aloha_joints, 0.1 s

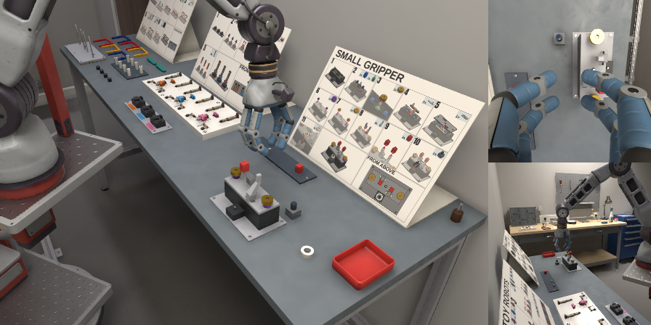R joints -31 28 106 -18 45 165, 766 235 153, 16 -16 -98, -53 -85 5, 29, tips 18 -23 147, 18 22 147, -18 22 146, -18 -22 147. Torso joints 439. Camera 1029 -472 619, -34 75 -56, 91 41 0
[-0.539, 0.483, 1.841, -0.307, 0.787, 2.875, 0.23, 0.018, -0.023, 0.147, 0.018, 0.022, 0.147, -0.018, 0.022, 0.146, -0.018, -0.022, 0.147, 0.439]

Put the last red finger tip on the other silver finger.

[-0.583, 0.579, 1.667, -0.246, 0.849, 2.849, 0.23, 0.018, -0.023, 0.147, 0.018, 0.022, 0.147, -0.018, 0.022, 0.146, -0.018, -0.022, 0.147, 0.439]
